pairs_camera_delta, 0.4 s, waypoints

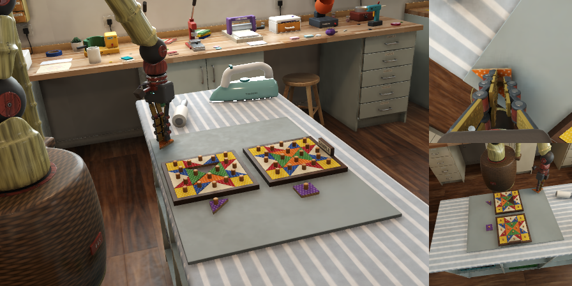R -164 -27 1421, 7 91 41, 82 18 -55, 9. Base. Camera 597, -7 -91 -42

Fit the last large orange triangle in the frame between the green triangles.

position x=+4 y=-29 z=-25 rotation rx=+0.4 ry=+3.6 rz=+1.6 grip=-9
